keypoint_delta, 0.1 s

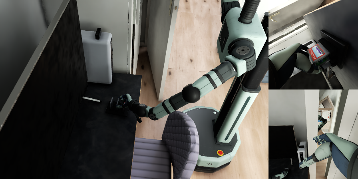R 245 545 1286, -51 60 -61, -83 -18 52, 81, tips 13 -10 103, 18 89 104, 3 90 105, -11 90 102. L -53 1166 953, -88 44 18, -20 1 -98, 34, tips 12 -8 105, 12 -71 105, 5 -37 53, -8 -36 46. Camera 1234, 2 74 67, 100 -3 0

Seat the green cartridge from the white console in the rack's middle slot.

R500500500499500500499500500 L500500500498500495500500504t500503500i500497500m500500500r500500500
